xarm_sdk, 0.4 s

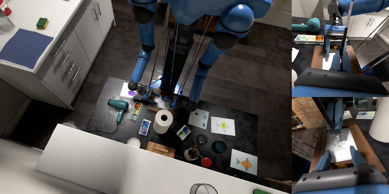R 257 -22 38, -7 87 -49, 100 8 0, 60. L 251 25 93, -13 -89 -44, -99 15 0, 8. Base. Camera 773 73 1244, -38 -14 -91, -38 93 2
right.set_servo_cartesian([256.5, -22.3, 38.0, 180.0, -60.5, 94.3])
right.set_gripper_position(542)
left.set_servo_cartesian([251.4, 25.2, 93.4, -179.4, -63.9, -99.3])
left.set_gripper_position(76)
base.move(0.0, 0.0, 0.0)

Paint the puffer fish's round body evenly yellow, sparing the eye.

right.set_servo_cartesian([256.6, -22.1, 34.0, 180.3, -59.8, 94.0])
left.set_servo_cartesian([247.8, 26.7, 92.2, -179.6, -63.7, -99.1])
left.set_gripper_position(0)
